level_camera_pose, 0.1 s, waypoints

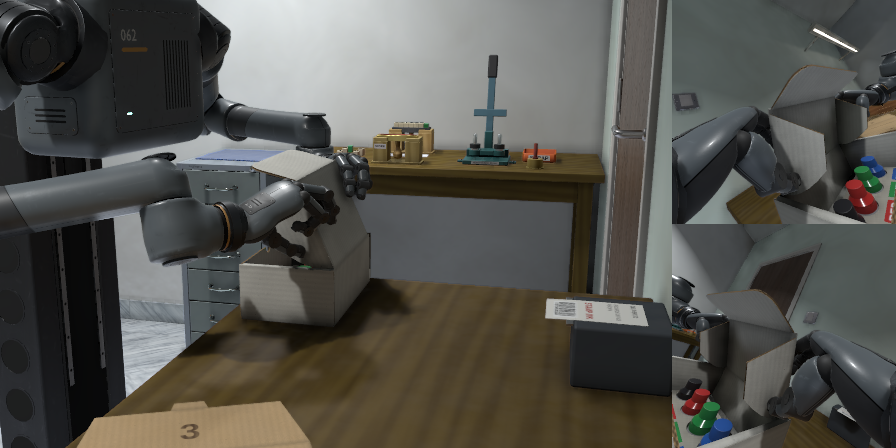R -37 256 1082, 56 60 57, 60 -77 21, 46, tips 16 14 123, 26 77 125, 6 76 125, -13 41 65. L 16 256 1270, 16 60 -78, -39 77 51, 48, tips 17 -15 123, 27 -80 125, 6 -79 124, -13 -40 64. Base. Camera 1192, 0 22 97, 100 1 0
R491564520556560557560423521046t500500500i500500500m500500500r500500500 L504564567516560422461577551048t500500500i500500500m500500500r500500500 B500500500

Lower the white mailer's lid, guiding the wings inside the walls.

R496564519555560558561424521044t500502500 L509564565516561422460576551030t501496500i500503500m500502500r500500498
